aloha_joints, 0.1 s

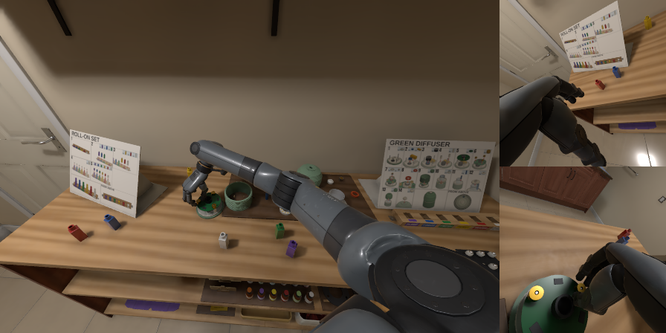R joints 63 24 -46 54 93 -79 -71, 646 -44 62, -1 0 -100, -20 98 0, 19, tips 17 29 123, 25 65 125, 6 64 124, -13 40 66. L joints -6 57 37 135 66 -99 20, 427 428 291, 0 1 -100, -100 0 0, 96, tips 17 13 122, 29 -106 123, 6 -107 125, -18 -107 121. Torso joints 704. Base. Head -25 38. Camera 128 -37 612, 71 -33 -62, -43 -90 0
[-0.103, 0.993, 0.645, 2.353, 1.161, -1.734, 0.343, 1.00, 0.017, 0.013, 0.122, 0.029, -0.106, 0.123, 0.006, -0.107, 0.125, -0.018, -0.107, 0.121, 1.098, 0.418, -0.806, 0.936, 1.632, -1.386, -1.238, 0.20, 0.017, 0.029, 0.123, 0.025, 0.065, 0.125, 0.006, 0.064, 0.124, -0.013, 0.040, 0.066, 0.704, 0.000, 0.000, 0.000, -0.440, 0.667]

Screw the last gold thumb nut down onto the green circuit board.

[-0.103, 0.993, 0.645, 2.354, 1.161, -1.734, 0.344, 1.00, 0.017, 0.013, 0.122, 0.029, -0.106, 0.123, 0.006, -0.107, 0.125, -0.018, -0.107, 0.121, 1.103, 0.414, -0.805, 0.922, 1.632, -1.388, -1.244, 0.20, 0.017, 0.029, 0.123, 0.025, 0.065, 0.124, 0.006, 0.064, 0.124, -0.013, 0.040, 0.066, 0.704, 0.000, 0.000, 0.000, -0.438, 0.667]
